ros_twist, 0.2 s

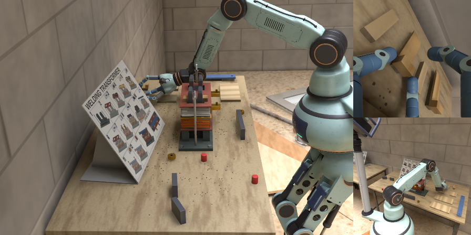R 650 -330 35, 92 -16 -37, 3 -88 47, 48, tips 0 -32 147, 28 16 146, -28 16 146. Base. Camera 688 1558 802, -8 -90 -43, -99 11 -4

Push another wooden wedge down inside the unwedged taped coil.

twist: {linear: {x: 0.000, y: 0.000, z: 0.000}, angular: {x: 0.00, y: 0.00, z: 0.00}}
gripper: {position: 0.033}
thumb: {thumb_x: 0.000, thumb_y: 0.055, thumb_z: 0.000}
index: {index_x: -0.040, index_y: -0.028, index_z: 0.004}
middle: {middle_x: 0.040, middle_y: -0.023, middle_z: 0.005}
cmd_vel: {linear: {x: 0.000, y: 0.000}, angular: {z: 0.00}}
